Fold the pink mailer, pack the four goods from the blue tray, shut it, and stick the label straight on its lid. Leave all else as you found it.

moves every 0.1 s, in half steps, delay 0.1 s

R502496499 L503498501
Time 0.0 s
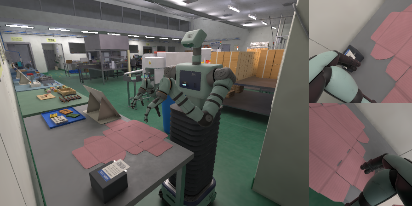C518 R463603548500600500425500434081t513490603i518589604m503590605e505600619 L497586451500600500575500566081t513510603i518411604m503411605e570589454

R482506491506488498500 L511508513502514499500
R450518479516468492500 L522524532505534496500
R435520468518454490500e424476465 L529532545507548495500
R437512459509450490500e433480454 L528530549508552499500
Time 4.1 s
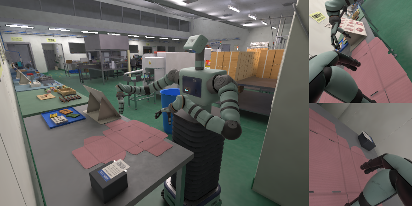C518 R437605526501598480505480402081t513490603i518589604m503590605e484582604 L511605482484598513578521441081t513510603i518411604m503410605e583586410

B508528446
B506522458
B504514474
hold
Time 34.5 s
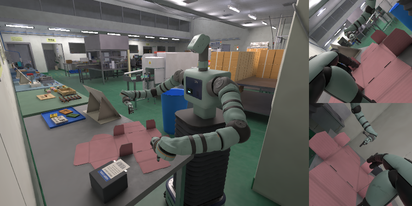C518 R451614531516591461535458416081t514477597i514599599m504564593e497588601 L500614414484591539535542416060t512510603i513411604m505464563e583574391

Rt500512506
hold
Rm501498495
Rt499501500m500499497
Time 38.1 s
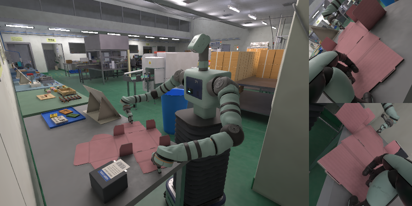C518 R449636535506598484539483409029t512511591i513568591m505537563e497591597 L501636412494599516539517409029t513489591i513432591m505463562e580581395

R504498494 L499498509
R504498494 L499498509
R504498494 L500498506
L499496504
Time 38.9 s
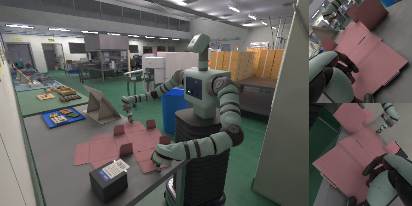C518 R449633534506598484539483409030t514509591i513568591m505537563e497591597 L501633413494599516539517409030t513491591i513432591m505463562e580580394

R506470494500500500500t499502499 L499470509
R504480494t499503499 L499480509
R504492494 L498490507t499496498
Rt499504498
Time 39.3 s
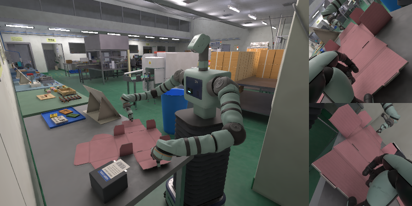C518 R450630533506599484539483409031t514509591i513568591m505537563e497589598 L501630413494599516539517409030t513491591i513432591m505463562e580578393

Lt499496498
Rt499505498 Lt499496498
hold
R504494494 L498496507t499496498
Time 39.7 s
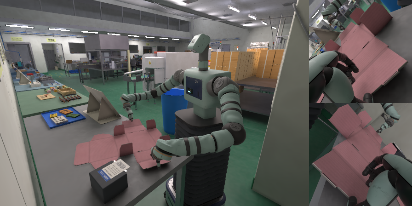C518 R450630533506599485538483409029t514510591i513568591m505537563e497589598 L501630413494599516539517409029t513490591i513432591m505463562e580578393

R509480488t498504498 L496482512
R513466483t498504498 L494466519t499496498
R516460473 L492458531501502502500
R519458464t499505498 L486458539t499496498
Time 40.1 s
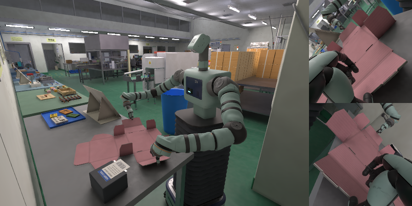C518 R451623530506599485538484409029t512511590i513568591m505537563e496587599 L499623417493599515538516409029t512489590i513432591m505463562e580576392

R522464454497500497500 L481464547
R524474447 L478474552504500501500
R524488443492500494500t501502499 L477488555511500502500t500498499
R524500443485500493500t502499500 L475500556517500505500t501500500
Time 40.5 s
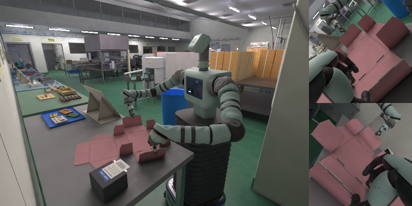C518 R456617519508598481538479410023t511516589i513568591m505537563e494587596 L495617428492598519538521410024t512484589i513432591m505463562e577575392

R524510447480500490500t502497501 L476510553520500508500t501502500
R520516455477500489500t502495501 L481516547522502509500t501504501
R511516473485500493500t502493501 L489514529517500507500t501507502
R504502492t502495501 L497502510508500504500t500506501
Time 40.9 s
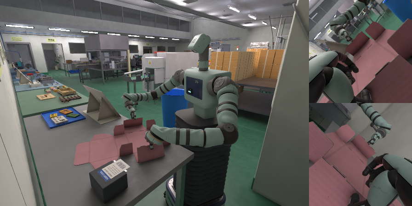C518 R459619510513594469536467413027t513512590i513568591m505537563e496592591 L491619436487594531537534413027t513488590i513432591m505463562e575582396

R497488522501500502500 L513490483498500501500e507486491
R487482547503500503500t500497500 L525484457496500499500t500503500
R478484563497500499500 L530482441501500502500
R473486569492500494500 L532484434508500504500
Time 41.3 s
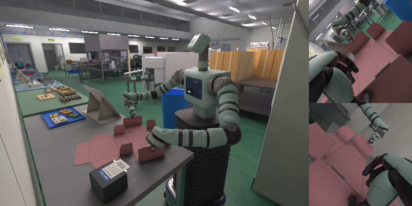C518 R456617519513594469536467413030t514509591i513568591m505537563e496590596 L495617427487594530537533413030t513491591i513432591m505463562e579578393

R472482569487500494500t499500500 L531484432514500504500
R473482567485500495500t499501500 L528482435515500505500t500499500
R485488541 L518488460510500505500t500498500
R496494514t500501500
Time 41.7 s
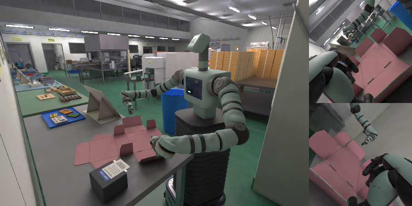C518 R451614532516591461535458416030t513510591i513568591m505537563e497587601 L500614415483591539535542417030t513490591i513432591m505463562e583577392

R501498502t500501500 L503498501
hold
hold
hold
Lt500501501i500498501m500500501
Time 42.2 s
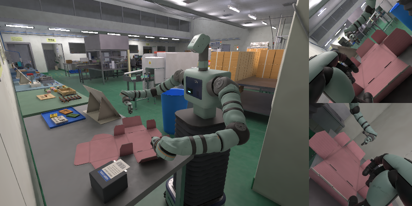C518 R451614532516591461535458416029t513511591i513568591m505537563e497587601 L500614415483591539535543417029t513489591i513432592m505464562e583577392

Lt501508507i500489504m500497510
Lt501520509i501473503m498477529
Lt501531504i504466499m498445532
Lt499534491i505471494m499433517
Lt499524489i504483494m500450501
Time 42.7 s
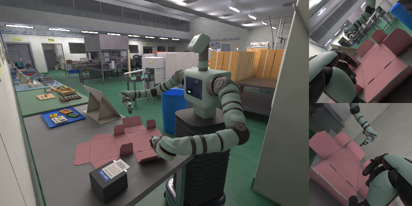C518 R451614532516591461535458416029t513511591i513568591m505537563e497587601 L500614415483591539535543417081t514518598i516397593m503417598e583577392

hold
Lm500490495
hold
Rt500499501i500502501
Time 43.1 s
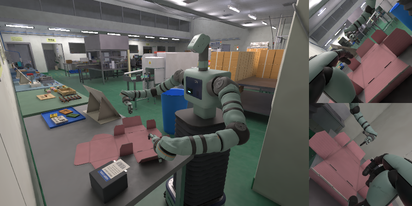C518 R451614532516591461535458416029t513511591i513568591m505537563e497587601 L500614415483591539535543417081t513531589i518390590m503391591e583577392

Rt501492507i500511504m500503510
Rt502480509i501527504m498523529
Rt501469504i504535499m498555532
Rt499466492i505530495m499567517
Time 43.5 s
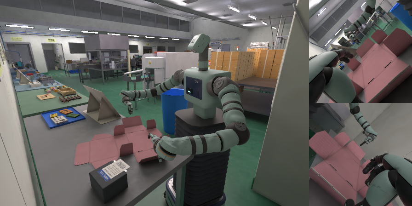C518 R451614532516591461535458416056t514498599i513586596m504547584e497587601 L500614415483591539535543417081t513531589i518390590m503390590e583577392

Ri504517494m500550501
Rm501524494
Rm500510495
Rt500498497
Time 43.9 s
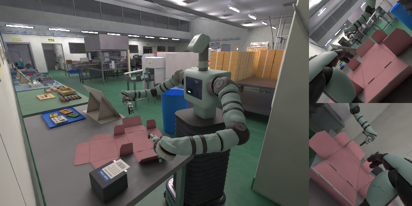C518 R451614532516591461535458416081t513470591i518610590m503606593e497587601 L500614415483591539535543417081t513531589i518390590m503390590e583577392

R507502491497500499500t500506505i500494505m500495505 L498502511t500495505i500505505m500505505
R516510473495500498500t500512509i500488509m500489509 L491510529503500501500t500490509i500511509m500510509
R519524464492500496500i500487509m500488508 L486524539508500504500t500489508i500512509m500511509
R519540464490500497500t500508506i500487509m500488508 L486538539508500504500t500491505i500514509m500512508
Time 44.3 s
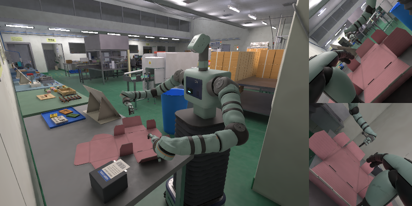C518 R453617527518589458534455418081t513478597i518600598m503600599e498590598 L498617420482589542535545418081t513523596i518399597m503398598e582581394

R519544464490500497500i500489507m500490506 L486542539510500503500t500495503i500512507m500512507
R520536461490500497500t500503502i500494504m500496503 L485538541510500505500t500497502i500507504m500505503
R520526461490500497500t500497498m500500499 L485528541508500506500t500504499i500505502m500505503
R518516462492500496500t500498497i500495501m500499499 L485516541508500504500t500502498i500505502m500501500
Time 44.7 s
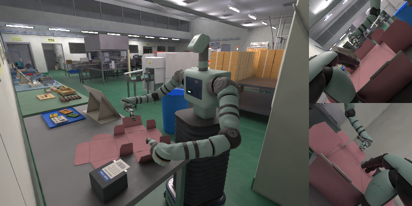C518 R457625518520585452533448421081t513482600i518590604m503592604e500597592 L494626429480585548533552421081t513519599i518410604m503408604e578588400

R515498469495500498500t500497497 L488498532505500502500
R510476481498500501500t500503501i500494502m500495502 L494476519t500495501i500505501m500505501
R509462484503500503500 L496460518496498499500
R512454481510500503500t500504502 L493454524490498497500t500495502i500504501
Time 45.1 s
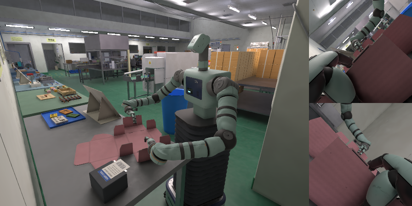C518 R459622512520585451533447422081t513482599i518582606m503589605e500597591 L492622434480585549533553422081t513517599i518417606m503412605e578589400

R514452474512500504500t500503501i500499500m500498501 L489454529487500494500
R516454462515500507500 L484454540485502495500
R520460455515500507500e480488480 L483460547485500495500
R523464451513500506500m500499500 L482464551487500494500
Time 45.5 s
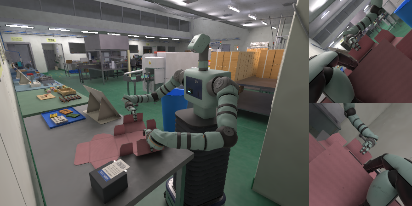C518 R462614506517590460535457417081t513482598i518581607m503587605e496593589 L489614441483590540535543417081t513517599i518419606m503413606e574583397

R521456457513500506500 L483456547485500493500
R516442469515500505500i500503499 L488436532483500493500i500497499
R515428482520500508500t500502501i500499500 L492424524478498491500t500497501i500501500m500501500
R518422490526500514500i500499500 L495426523469494485500t500499501i500501500
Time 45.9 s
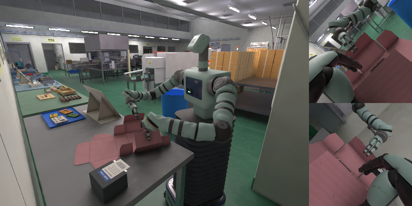C518 R465603498512595472537469412081t513484599i518582606m503586605e489585586 L486603449488595527537530412081t513515600i518418606m503414606e566572395

R534444505529500522500 L496446525467484480500
R559482528524500525500t500502501i500503500m500501500 L497480527469470477500t500499500i500497499m500499500
R577508543519500529500t500502501i500502500m500500501 L495504529469462477500t500498501i500498500
R581518548517500530500t500495498i500507498m500503500e516500545 L496510531470460477500t500506498i500492498m500496500
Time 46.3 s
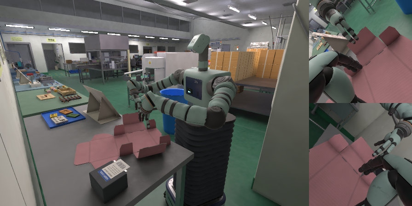C518 R474595502494599491539494408081t513485600i518583606m503587605e486576593 L485596453502600502554501416081t513515600i518418606m503414606e556557396

R581520548516498528500t500500501e515500537 L496510531470458477500t500500501
R582520545517498530500t500501501e511494530 L494512530470458477500t500498502
R563514535514500522500t500503502e504494518 L495508521477468483500t500496502
R529504517i500501500 L499502509488486491500t500497502
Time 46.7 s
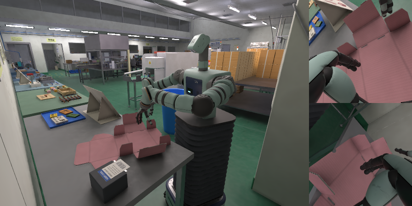C518 R492600513470595504538516409081t513485601i518588604m503589605e489576599 L484599459523596482575470441081t513514602i518411604m503410606e545548403

R508500504503498501500m500499500 Lt500497501
Rt500506501i500489503m500494501 L502496499
Rt500495498i500499500m500501500
R504496499t500502501i500502499
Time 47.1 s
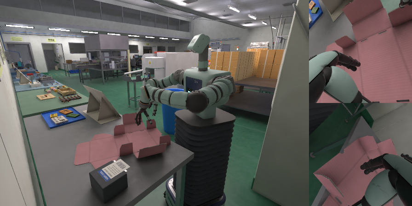C518 R492600513469595505538517409081t513489602i518584606m503586606e489576600 L484599460525595481576469442081t513511603i518411604m503410606e544548404

hold
hold
R504508501t500504502i500494501m500497500 L512516523494484489500
R507518502t500508502i500491501m500492500 L521536548489468476500t500506497i500494497m500494497
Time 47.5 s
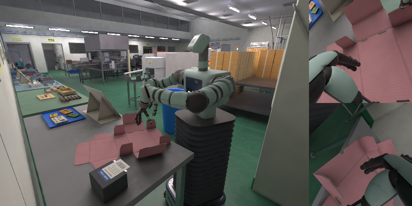C518 R493601513470595505538517409081t513489603i518587604m503589605e489576600 L485601462529594481577465447081t513511603i518411604m503410606e542547406

R506522504t500513502i500491501m500489500 L522542556486464473500t500511494i500488493m500489493
R506522504t500515501i500490500m500489500 L522542556486464473500t501515491i500485490m500486490
R507520502t500511500i500488500m500489500 L524540555488464472500t498515490i500482487m500487490
R506520500t500509500i500488500m500488500 L524540551489466474500t500510492i500490491m500489491
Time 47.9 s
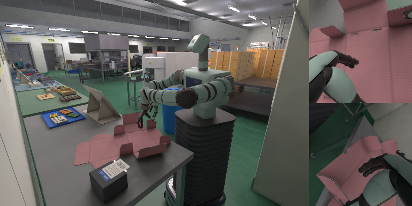C518 R494607514470595505538517409057t513505605i518573605m503576606e492580601 L490610474554583484578444474081t513526595i518397596m503397596e532546418

R508520499t500510500i500488500m500488500 L518544532492478484500i500493494
R508520499500502500500t500511500i500489500m500488500 L509544514498488494500t501502496
R506520500t500510500i500495500m500494500 L505544502500494500500t500501498
R504522501t500503500i500496500m500494500 L504542501501496502500
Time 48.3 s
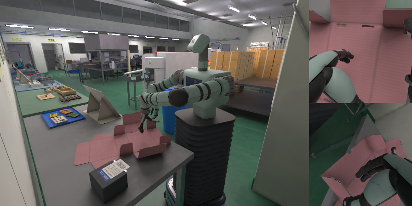C518 R495612514470595505538517409033t513516605i518560605m503562606e494584601 L493621479562577488576437485081t513531589i518390590m503390591e528551424

R502522499t500504500 L503530501
R502520499t500508498i500493499m500496499 L502518499
R504520499t500503500i500499500m500499500e515520499 L502514499500500500500
R504522499i500501500e516522498 L504512499
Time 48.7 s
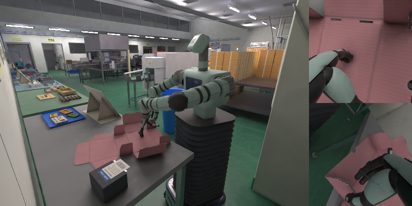C518 R495617514470595505537517409022t513522604i518556605m504558605e497587602 L492625479561578488577438486081t513531589i517391591m503392591e529554425

R502522499t500498500e513518500 L506512498m501497500
R497520499e511514500 Li501499499
R497510499 Li501499498m501496500
Li501498498
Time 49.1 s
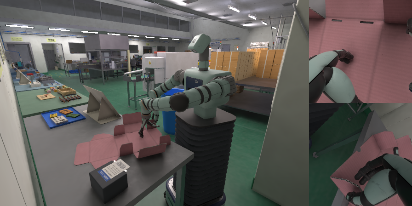C518 R495621514470595506537517409026t513520604i518559605m504559606e500590602 L492626479559580489579440486081t513531589i517391591m503392591e529555425

R502498499 L506510498m501494499
Lm501493499
Li500498499m501492499
hold
R497498499 Li500498499m501491498
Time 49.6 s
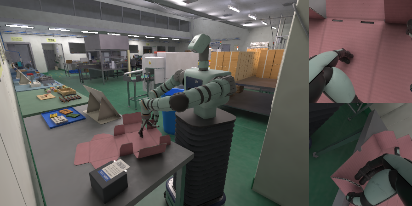C518 R495622514470595505537517409026t513520604i518559605m504559606e500590602 L492626479559580489579440486081t513531589i518389589m503393592e529555425

R497498497 Li500500501m501490497
Li500501501
Lm501489496
Li500502501m501488496
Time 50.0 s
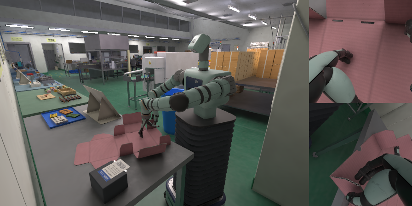C518 R495622513470595505537517409026t513520604i518559605m504559606e500590602 L492626479559580489579440486081t513531589i518390590m503392592e529555425

hold
Rt500504500i500495500m500494499 Lm501487495
Lm501487495
Rt500504500i500495500m500495500 Lm501486494
Rt500504500i500495500m500496500
Ri500495500m500496500 Lm501485494
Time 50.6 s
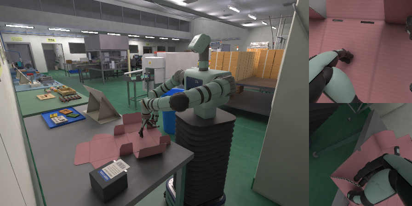C518 R495622513470595505537517409017t513524604i518554605m504553605e500590602 L492626479559580489579440486081t513531589i518390590m504392592e529555424

Rt500503500i500495500m500495500 Lm501485493
Rt500503500i500495500m500495500
Rt500504500i500495500m500495500 Lm501484492
Rt500504500i500495500m500495500
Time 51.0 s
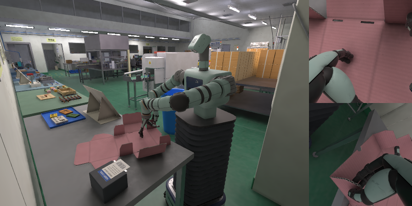C518 R495622513470595505537517409007t513528604i518548606m504547605e500590602 L493626479559580489579440486081t513531589i518390590m504392592e529555424

Rt500504500i500495500m500495500 Lm501484491
Rt500504500 Lm501483491
Rt500501500m500500499 Lm500483490
Rt500506498i500496498m500499499
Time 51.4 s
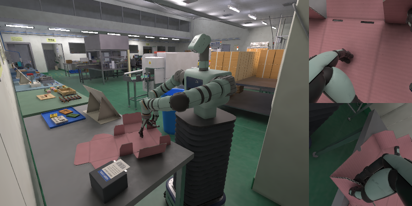C518 R495622513470595505537517409001t513530605i518544606m503543606e500590602 L493626479559580489579440486081t513531589i518390590m504391592e529555424

Rt501510496i499494497m500498498 Lm500483490
R490490495t501511496i499493497m500497499 Lm501482490
R473478489t501511496i499492497m500496498 Lm501482489
R458474483502500495500
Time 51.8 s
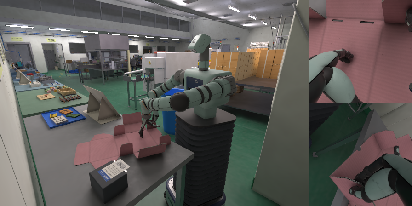C518 R493620513470595506537517409000t513532604i517543605m503543605e498589600 L493626479559580489579440486081t513531589i518390590m503391592e529555424

R453478481506502487500t501510497 Lm501483489
R457476481509504478500
R466480482511506473500 Lm501491495
R473488484513506470500i500495498m501495498 Lm501497500
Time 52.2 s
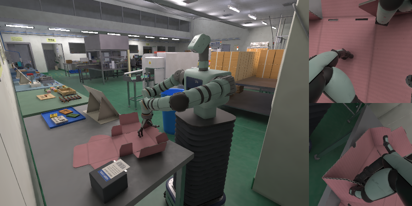C518 R483617509485598513538517409000t513530605i518541605m503544605e490582594 L492626479558581489580441486081t513531589i518390590m503376581e529555424

R474492486514506467500 Lm501501503
R472496487513506466500 Lm501503505
R471502485513508466500e484490455 Lm502506507
R472506487516508467500 Lm502508509
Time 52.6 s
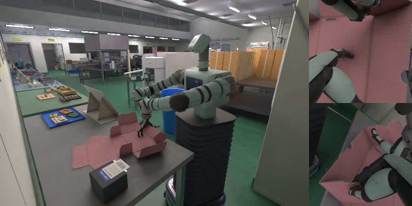C518 R479616506512597522538516409000t514530605i518541605m504543605e485578585 L492626479558581489580441486081t513531589i518390590m503375581e529555424

R471510489516506467500 Lm502511510
R478512491512504474500 Lm502514512
Rt499512496i499497499 Lm502517513
R498510501502502499500 Lm501520514
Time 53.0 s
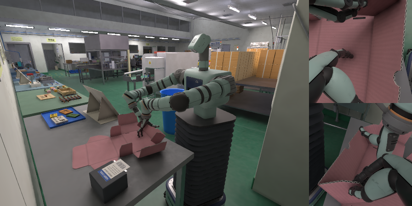C518 R475616505530591529538517409000t514530605i518540605m504544605e482575577 L492626479557581489580441486081t513531589i518390590m503377582e529555424

R501508504 Lm501522514
Lm501524515
R491506505498492507500 Lm501523513
R474502509492480520500 Lm501518510
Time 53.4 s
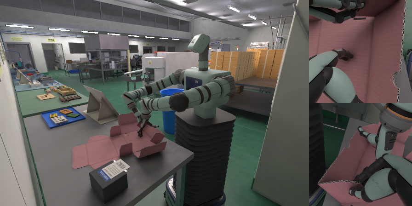C518 R474616505529591529538517409000t513530605i518541605m504544605e482575577 L492626479558581489580441486081t513531589i518390590m504391591e529555424

R461506503496482512500 Lm500511506
R458516489512496481500 Lm499495498
R457526479518504468500 Lm499487494
R458532477515504476500 Lm499487493
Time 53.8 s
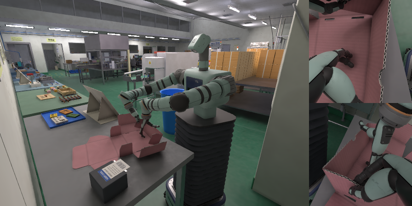C518 R466618504531589533546517413000t514531605i518542605m504543606e481572564 L492626479559580489579440486081t513531589i517388588m504401597e529555424

R471526485509502488500 Lm499489494
R490512495 Li500503502m499488494
Lm499488495
Li500504503m499488494
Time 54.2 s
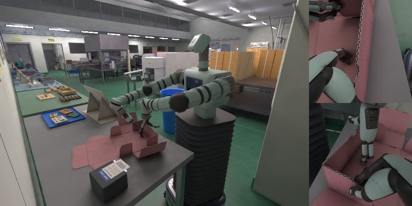C518 R461622502539584537547517413000t513531605i518542605m504543606e482571555 L492626479559580489579440485081t513531589i518388588m504396593e529555424

Lm499487494
Li500504504m500486493
L496512501499494498500i500505504m500485492
Rm500494497 L481516507502484506500i500505505m500484492
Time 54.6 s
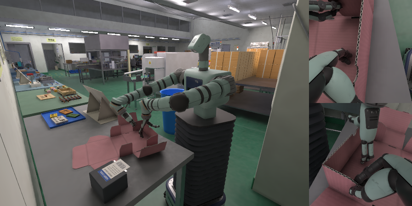C518 R461622502539584537547517413000t513531605i518542605m504543606e482571555 L492626480558581490580441487081t513531589i518390590m503393591e529555425

L481518507502484512500
R498502501 L494520502501492515500i500498499m500486493
L502518495501504508500i500496497
L502514487500520500500i500495496
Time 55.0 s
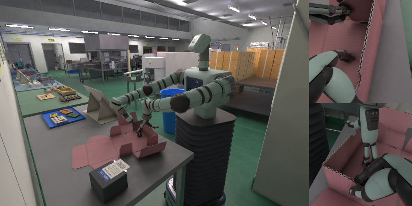C518 R461622502539584537547517413000t513531605i518542605m503543606e482571554 L489628481548588496587452492081t513531589i518396594m503386588e531556422

L500512487498522494500i500494495m500494497
L501510491i500492495m500500501
Lt498500500i500491494m500504504
Li500496497m500506505
